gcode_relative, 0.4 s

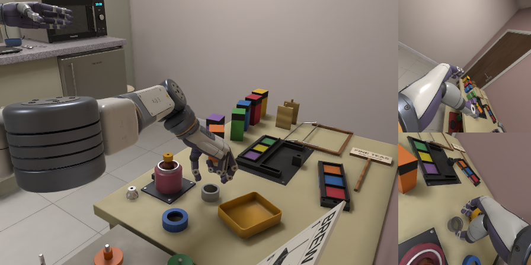R 578 -511 61, 1 0 -100, 59 -81 0, 45, tips 15 16 125, 24 77 126, 6 77 126, -10 40 66, -21 39 59. L 587 48 386, 28 -94 -17, -96 -27 -6, 96, tips 15 12 123, 21 -106 124, 4 -106 125, -13 -107 122, -28 -104 102. Camera 30 -847 471, 75 51 -42, 57 -82 2

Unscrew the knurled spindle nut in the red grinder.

T1 G91 G1 X-12.6 Y42.5 Z54.7 A0.0 B0.2 C-17.1 S34.3
T1 M100 (thumb) 0.0 1.8 0.1
T1 M100 (index) 0.0 -4.3 0.1
T1 M100 (middle) 0.0 -3.1 0.1
